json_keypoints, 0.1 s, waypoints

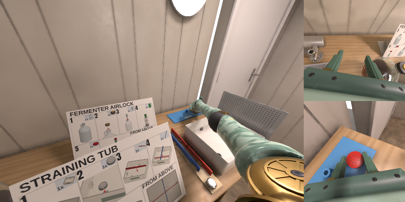R 543 -818 25, 35 -64 -68, -88 -48 0, 43. L 592 418 340, 65 -39 -65, -51 -86 0, 60. Base. Head -38 28. Camera 189 -56 525, 70 -54 -47, -62 -79 0
{"right": {"points": [500.6, -741.1, 106.9, 570.7, -803.2, 25.5, 515.2, -833.5, 25.5]}, "left": {"points": [513.5, 464.9, 417.7, 571.8, 383.9, 340.0, 612.4, 452.3, 339.9]}, "base": [0.0, 0.0, 0.000], "head": [-0.664, 0.487]}

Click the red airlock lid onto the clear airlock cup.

{"right": {"points": [499.6, -741.3, 106.1, 564.3, -806.1, 24.7, 521.6, -830.0, 24.6]}, "left": {"points": [514.3, 465.7, 417.4, 571.8, 384.2, 339.7, 613.0, 452.3, 339.6]}, "head": [-0.656, 0.487]}
